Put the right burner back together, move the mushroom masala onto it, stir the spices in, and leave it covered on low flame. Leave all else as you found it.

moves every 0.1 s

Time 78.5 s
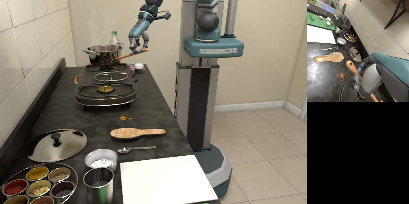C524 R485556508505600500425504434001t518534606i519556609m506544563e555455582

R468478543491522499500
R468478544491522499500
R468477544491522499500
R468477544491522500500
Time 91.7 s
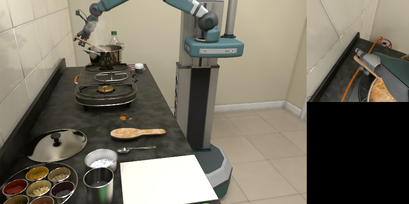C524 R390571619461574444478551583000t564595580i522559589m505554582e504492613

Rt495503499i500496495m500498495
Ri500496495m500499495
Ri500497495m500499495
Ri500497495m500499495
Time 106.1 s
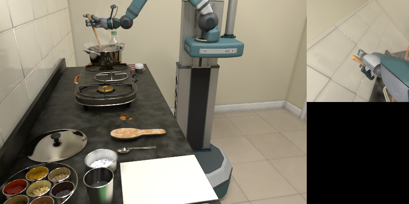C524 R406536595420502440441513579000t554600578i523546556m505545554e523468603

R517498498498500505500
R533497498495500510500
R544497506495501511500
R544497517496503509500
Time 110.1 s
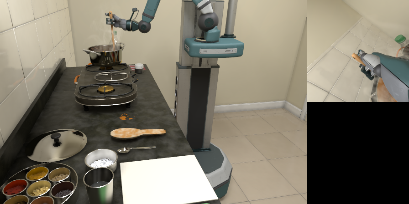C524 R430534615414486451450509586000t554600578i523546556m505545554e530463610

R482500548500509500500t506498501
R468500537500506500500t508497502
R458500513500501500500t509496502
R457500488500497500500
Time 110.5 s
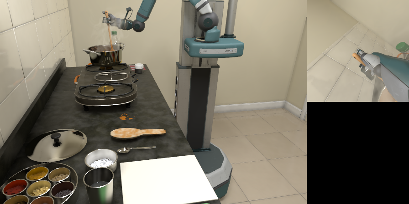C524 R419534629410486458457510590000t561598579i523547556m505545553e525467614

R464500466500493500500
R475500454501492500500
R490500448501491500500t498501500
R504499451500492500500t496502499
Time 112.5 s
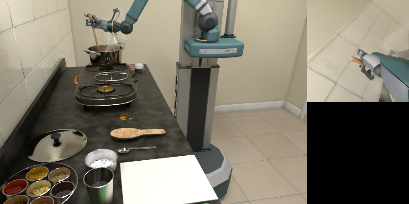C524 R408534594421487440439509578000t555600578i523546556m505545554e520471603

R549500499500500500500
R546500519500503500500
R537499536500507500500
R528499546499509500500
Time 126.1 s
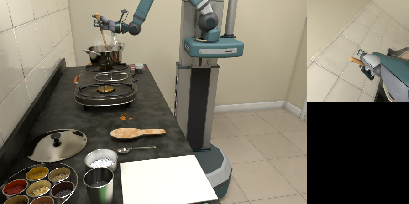C524 R418535591422486438437509577000t554600577i523546556m505545553e525467603

R528500542500508500500
R515500550500510500500
R499500552500510500500
R484501547500509500500
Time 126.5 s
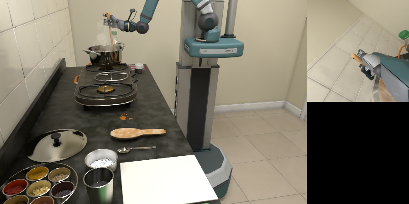C524 R427535611415486449448509585000t554600577i523546556m505545553e528465609

R467501525500504500500
R456500500500499500500
R456500478500495500500
R463500465500493500500
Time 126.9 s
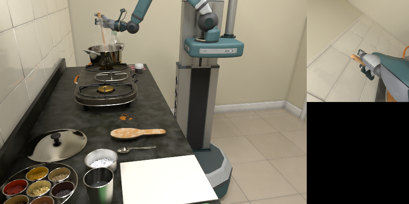C524 R411535614415486449448509585000t554600577i523547556m505545553e521470610

R479499456500492500500
R496499451500491499500
R518499454500492500500
R534499464500494500500
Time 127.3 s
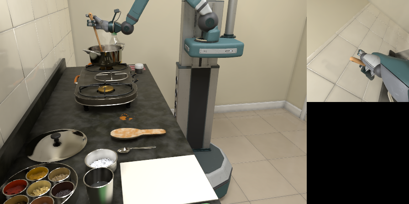C524 R409535596421486440439509579000t554600577i523547556m505545553e520471603

R545500486
R547500508500501500500
R542500528500505500500
R532499541500508500500
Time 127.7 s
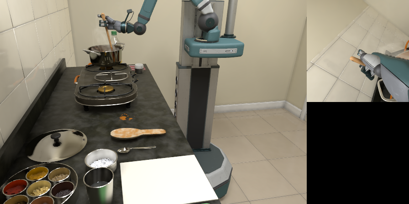C524 R426535597420486441440509579000t554600577i523546556m505545553e527465604

R522500549500510500500
R513500552500511500500
R503501554500511500500
R493500553500510500500t503499501
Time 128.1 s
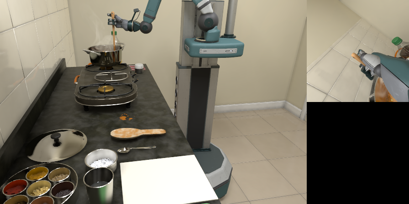C524 R432535614414486451450509586000t554600577i523546556m505545554e530463610

R478500548500509500500t506498502
R466500537500506500500t508497502
R458500513500501500500t508496502
R458497490500497500500
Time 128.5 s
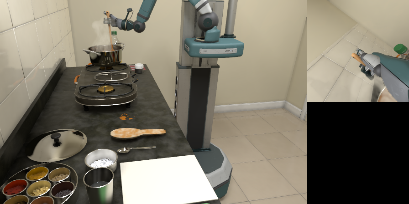C524 R420535631410486459458509590000t561598579i523547556m505545553e525468615

R471486474500495500500
R487472470500494500500
R500458473500495500500t497502500
R507451476501496499500t496502499
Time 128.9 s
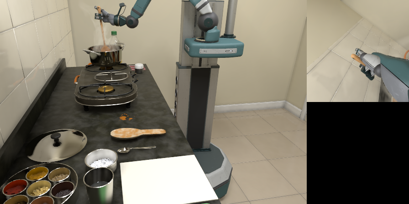C524 R413525621413486453452510587000t564596580i523547556m505545553e528465611

R509449477502496499500t495502499
R509453474504496498500
R507468467511495494500t496501499
R505484462517494491500t497501500
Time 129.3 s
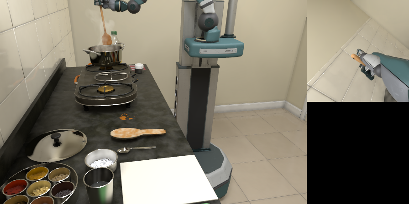C524 R416508612415490449448507585000t559598579i523547556m505545553e543456607

R503498460521493490500
R502505462521492490500
R504513466522492490500
R507519470522492491500
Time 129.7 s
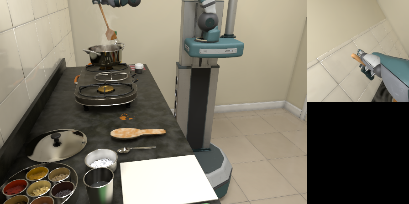C524 R417510595422521441439490578000t556599578i523547556m505545553e548454604

R511528474522492492500
R515535479522492493500
R517540482523492493500
R518541484523491493500
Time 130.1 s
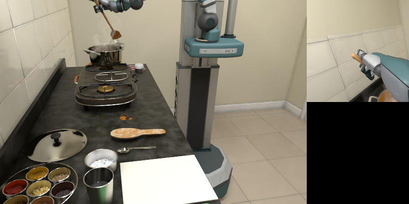C524 R423524587432547445429474565000t556599578i523547556m505545553e548454602

R518541484522491493500
R517538485520491494500
R514531487516492496500
R510523490512494497500t501500500
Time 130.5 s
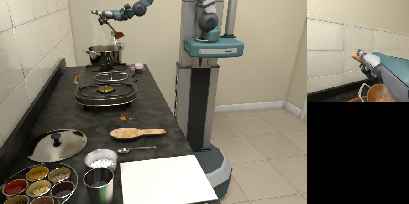C524 R430540581442567453420464547000t556599578i523547556m505545553e546455601

R505512495506496498500t502499500
R502504498t505498501
Rt507497501
hold
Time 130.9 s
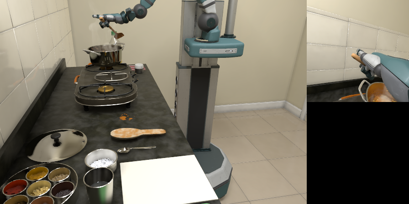C524 R432544580445570455418463543000t559598579i523547556m505545553e545455600

B501500501
B507500504
B520500512
R500500499501500500500 B535501521
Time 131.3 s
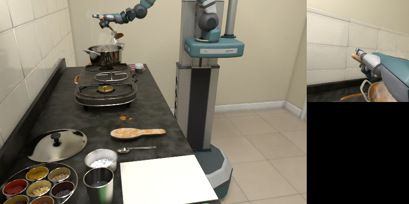C524 R432544576446570454417463542000t563596579i523547556m505545553e545455597

R501500496 B548501529
B557502534
B563502537
B565502539
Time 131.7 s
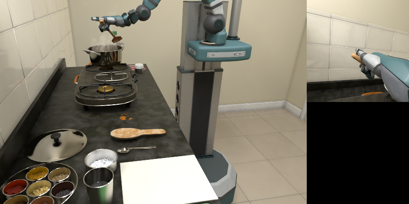C524 R439544540450571450413463534000t563596579i523547556m505545553e550455572

B563502537
B558502536
B549502530
B537501522
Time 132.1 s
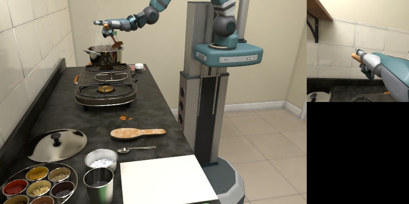C524 R451544502455571445411463525000t563596579i523547556m505545553e557455546

B523501513
R499500503
hold
hold
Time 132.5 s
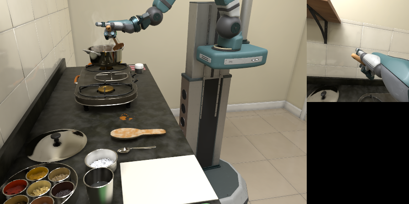C524 R454544494457571444410463523000t563596579i523547556m505545553e559455539

hold
hold
hold
hold
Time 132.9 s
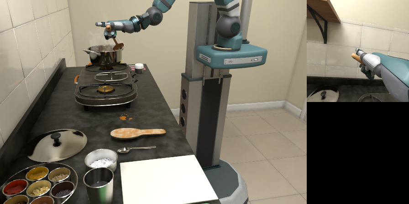C524 R454544494457571444410463523000t563596579i523547556m505545553e559455540

R507505497505497498500 B500500500
R515510493511494495500
R522515490516491493500
R526519488518489492500
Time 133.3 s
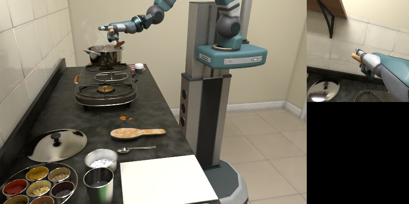C524 R459548492465580451407466512000t563596579i523547556m505545553e561454539

R528522487520487491500
R529522486520485491500
R529521486520484491500
R529521485520483491500
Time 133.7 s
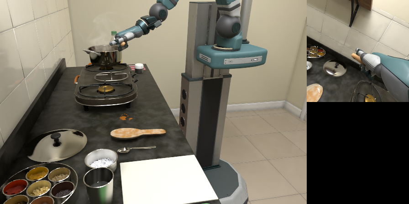C524 R471558487484594470404478485000t563596579i523547556m505545553e564454538

R529522485519482491500
R529523486518482491500
R529522486517481491500
R528521486517480492500
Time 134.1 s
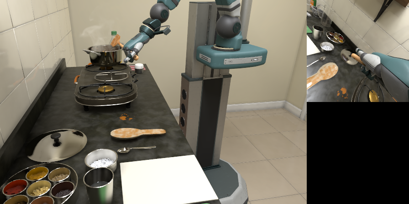C524 R483567483501600493410498457000t563596579i523547556m505545553e563455534

R528522486516480492500
R528521485515480492500
R528522486515479492500
R528521486514479492500
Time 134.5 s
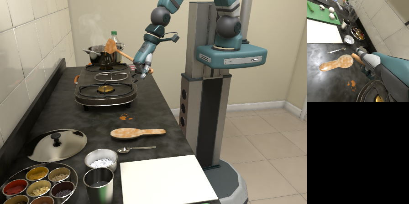C524 R495576478510598517427519435000t563596579i523547556m505545553e560457528

R528522486514478492500
R528521487513478492500
R528521487513478492500
R528521487512478492500
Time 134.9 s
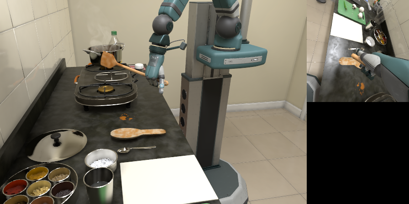C524 R506584474512591539453540421000t563596579i523547556m505545553e556462520

R528522487512478492500
R528523487511478492500
R527527488511478492500
R526533490510479492500
